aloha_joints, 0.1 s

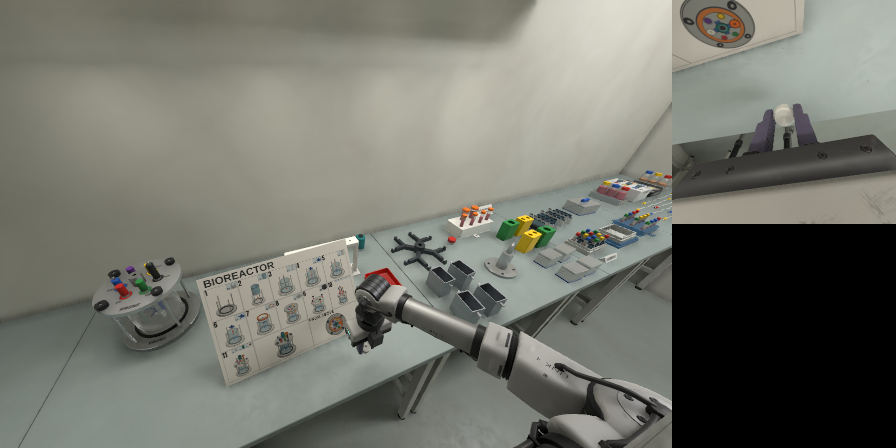R joints 101 92 -103 129 -97 79 26, 531 -219 73, 0 0 -100, 5 -100 0, 26. Torso joints 690. Base. Camera 253 -30 700, 78 -28 -56, -34 -94 0
[1.759, 1.597, -1.804, 2.256, -1.696, 1.373, 0.454, 0.24, 0.690, 0.000, 0.000, 0.000]

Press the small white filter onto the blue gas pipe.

[1.651, 1.618, -1.748, 2.308, -1.651, 1.406, 0.533, 0.00, 0.690, 0.000, 0.000, 0.000]
